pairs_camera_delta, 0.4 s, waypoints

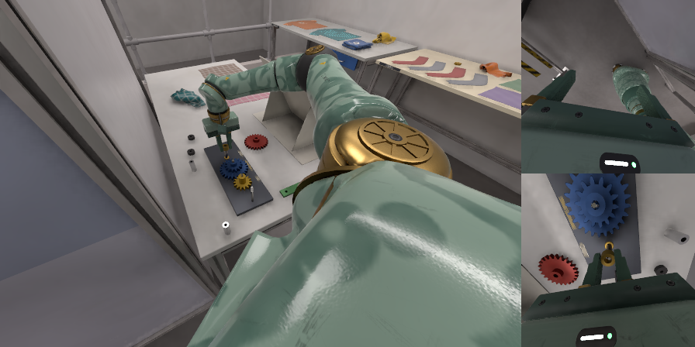R -131 -101 709, 0 66 75, -89 34 -30, 22. L -489 382 36, 0 66 75, 47 -66 59, 110. Base. Head -62 48. Camera 1381, 0 -67 -74

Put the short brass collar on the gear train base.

R: position x=+0 y=+4 z=+4 rotation rx=+0.0 ry=-0.3 rz=-0.4 grip=-12 | L: position x=+0 y=+0 z=+0
